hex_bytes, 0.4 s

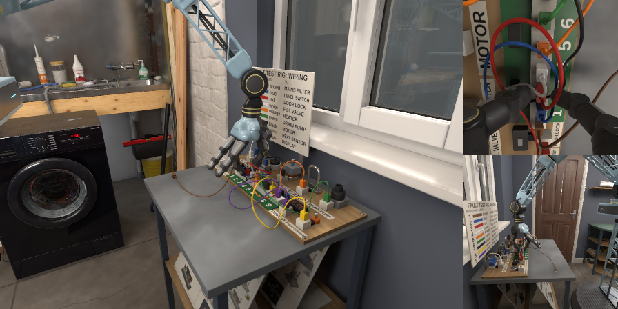R 46 383 865, -6 100 -2, -88 -6 -47, 23, tips 0 -24 176, 30 124 157, 0 23 178, -30 124 157. Base. Camera 447, -1 36 93, 100 2 0

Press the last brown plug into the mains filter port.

7758285EA823809800DC88008117FC8007F38068007E27FD800800800800800800
